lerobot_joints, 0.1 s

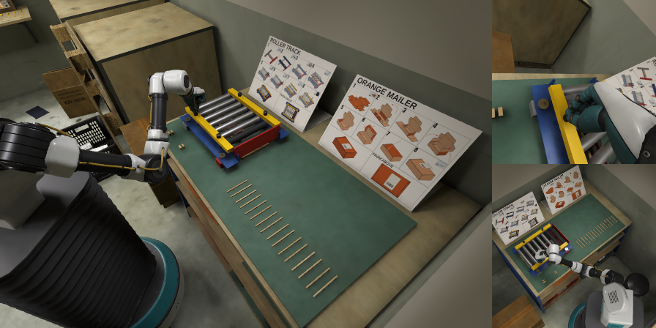R joints 36 23 103 25 -95 3, 568 -336 127, 2 0 -100, 100 5 2, 0, tips 15 45 124, 24 52 125, 6 50 123, -10 41 61, -22 40 56. Torso joints 272. Base. Camera -274 -800 757, 66 20 -73, 23 -97 -6
{"j1.pos": 36.2, "j2.pos": 23.1, "j3.pos": 103.2, "j4.pos": 24.8, "j5.pos": -94.9, "j6.pos": 3.2, "grip.pos": 0, "thumb_x.pos": 15.4, "thumb_y.pos": 44.9, "thumb_z.pos": 123.7, "index_x.pos": 23.8, "index_y.pos": 52.0, "index_z.pos": 125.4, "middle_x.pos": 6.0, "middle_y.pos": 49.8, "middle_z.pos": 123.4, "ring_x.pos": -9.7, "ring_y.pos": 41.0, "ring_z.pos": 61.2, "little_x.pos": -21.5, "little_y.pos": 39.7, "little_z.pos": 55.6, "t1.pos": 271.7, "forward.pos": 0.0, "left.pos": 0.0, "turn_left.pos": 0.0}

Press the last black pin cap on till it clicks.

{"j1.pos": 34.8, "j2.pos": 22.8, "j3.pos": 101.9, "j4.pos": 24.7, "j5.pos": -93.2, "j6.pos": 2.7, "grip.pos": 0, "thumb_x.pos": 16.1, "thumb_y.pos": 49.8, "thumb_z.pos": 122.2, "index_x.pos": 23.1, "index_y.pos": 48.4, "index_z.pos": 124.7, "middle_x.pos": 6.1, "middle_y.pos": 49.8, "middle_z.pos": 124.2, "ring_x.pos": -9.7, "ring_y.pos": 40.6, "ring_z.pos": 62.2, "little_x.pos": -21.3, "little_y.pos": 39.4, "little_z.pos": 55.7, "t1.pos": 270.9, "forward.pos": 0.1, "left.pos": -0.1, "turn_left.pos": 0.0}
